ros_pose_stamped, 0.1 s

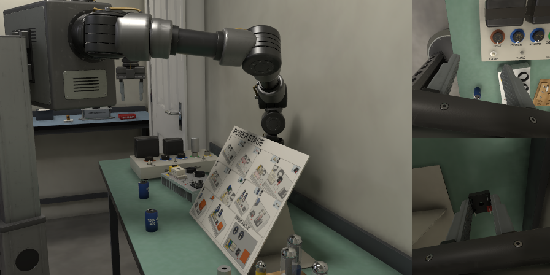R 551 -369 71, 1 0 -100, 97 -25 1, 28. L 438 271 312, 0 0 -100, 82 -57 0, 60. Base. Camera -441 -1248 490, 63 76 -19, 77 -64 -1
right_pose: {position: {x: 0.5508, y: -0.3685, z: 0.0705}, orientation: {x: 0.790, y: 0.614, z: 0.003, w: 0.002}}
right_gripper: {position: 0.0278}
left_pose: {position: {x: 0.4384, y: 0.2705, z: 0.3121}, orientation: {x: 0.886, y: 0.463, z: 0.001, w: 0.000}}
left_gripper: {position: 0.0598}
base: {forward: 0.0000, left: 0.0000, turn_left: 0.000}

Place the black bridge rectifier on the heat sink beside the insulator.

right_pose: {position: {x: 0.5586, y: -0.3391, z: 0.1103}, orientation: {x: 0.845, y: 0.535, z: 0.003, w: 0.002}}
right_gripper: {position: 0.0000}
left_pose: {position: {x: 0.4383, y: 0.2711, z: 0.3121}, orientation: {x: 0.886, y: 0.463, z: 0.001, w: 0.001}}
base: {forward: -0.0001, left: 0.0000, turn_left: 0.000}
